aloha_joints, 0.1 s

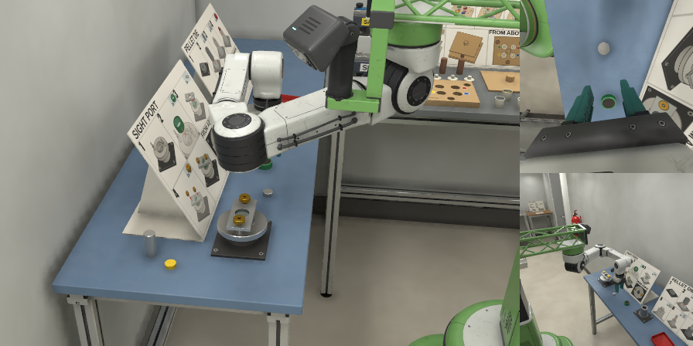R joints -44 82 91 128 -83 -94 -14, 629 -103 95, 1 0 -100, 94 34 0, 48. Torso joints 402. Base. Camera 386 1272 886, 16 -84 -52, -98 -19 0
[-0.764, 1.429, 1.588, 2.236, -1.443, -1.641, -0.240, 0.51, 0.402, 0.000, 0.000, 0.000]

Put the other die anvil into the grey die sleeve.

[-0.909, 1.418, 1.641, 2.293, -1.409, -1.624, -0.141, 0.51, 0.401, 0.000, 0.000, 0.000]
